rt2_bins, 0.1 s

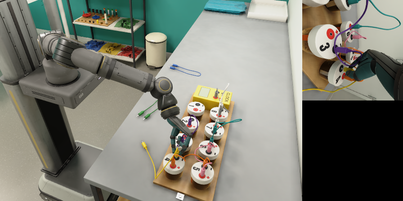R 650 -176 104, -3 -63 -78, 100 0 -4, 1, tips 13 31 104, 13 51 106, 6 38 53. Base. Camera 768 -670 730, -30 71 -63, 92 38 -1

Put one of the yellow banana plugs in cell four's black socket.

0 128 128 127 130 128 128 254 128 130 127 128 126 127 128 128 128 128 128 128
